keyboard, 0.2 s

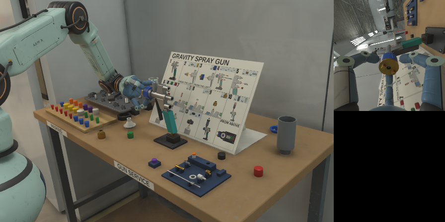R -86 324 1055, 67 0 -74, 51 73 46, 49, tips 0 -33 134, 28 16 133, -28 16 133. Base. Camera 1268, -2 35 94, 100 7 0

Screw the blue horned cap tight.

> r1 k17 j19
